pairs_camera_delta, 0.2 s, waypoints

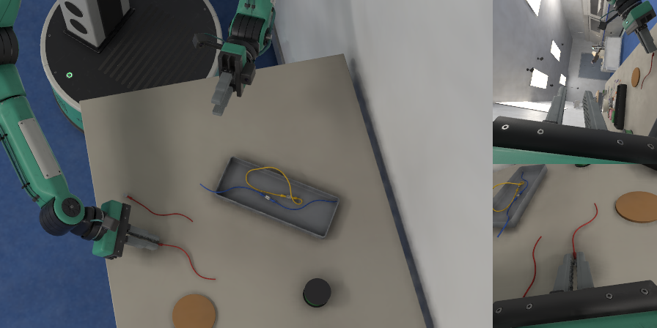R -200 165 1736, 79 31 52, -12 92 -37, 7. L -57 -121 1660, -30 78 -55, 3 58 81, 25. Camera 1703, 4 -37 -93

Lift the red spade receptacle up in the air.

R: position x=+5 y=-24 z=-34 rotation rx=+6.0 ry=+4.0 rz=+0.0 grip=-6 | L: position x=+0 y=+0 z=+0
